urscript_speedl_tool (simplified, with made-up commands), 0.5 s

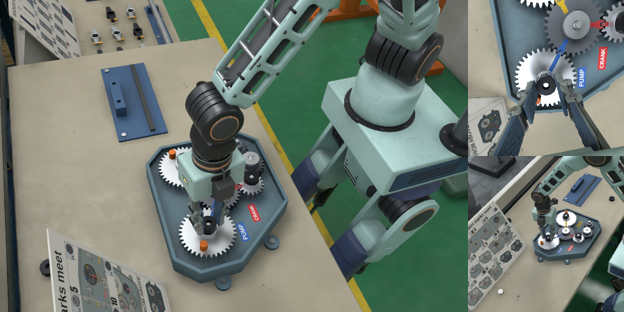R 3 733 474, 0 100 1, 86 0 51, 31. Base. Camera 828, 5 75 65, 100 -7 0

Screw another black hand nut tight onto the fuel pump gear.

speedl(in_tool([0.001, 0.000, -0.004, -0.01, 0.01, 1.07]), a=5)
rq_move(221)
set_base([0.000, 0.000, 0.000])
